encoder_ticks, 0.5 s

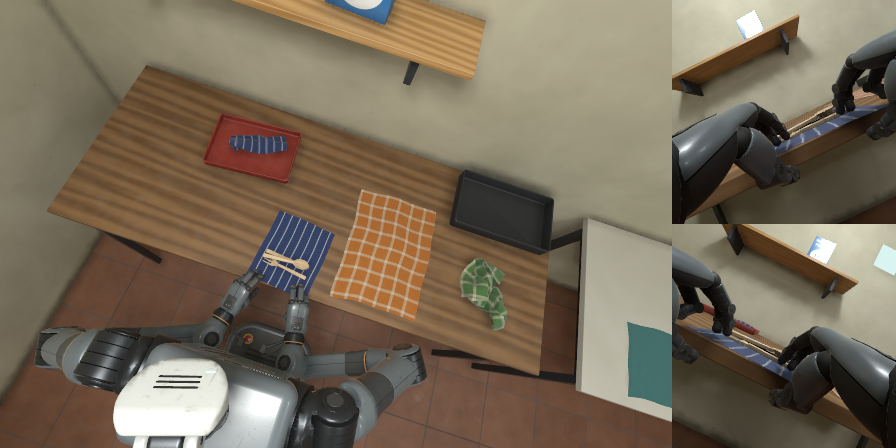R joints 38 46 -119 113 -62 -95 136, 339 -48 1, 66 25 -70, 73 -1 69, 41, tips 17 19 123, 26 76 125, 6 76 124, -13 40 67. L joints -13 53 -65 114 -92 -56 132, 336 79 3, 66 -27 -70, -73 -1 -69, 43, tips 17 -17 124, 26 -77 125, 6 -77 125, -13 -40 67. Torso joints 705. Base. Camera 201 -104 1146, 35 0 -94, 30 -95 11
2477,2571,697,3335,1346,972,3597,41,17,19,123,26,76,125,6,76,124,-13,40,67,1898,2647,1305,3342,997,1415,3552,43,17,-17,124,26,-77,125,6,-77,125,-13,-40,67,705,0,0,2048

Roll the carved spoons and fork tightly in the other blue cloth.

2483,2582,701,3358,1361,983,3588,43,17,17,123,27,77,125,6,77,124,-13,40,67,1892,2654,1316,3373,1050,1439,3511,52,17,-13,124,27,-81,125,6,-82,124,-13,-41,66,705,0,0,2048
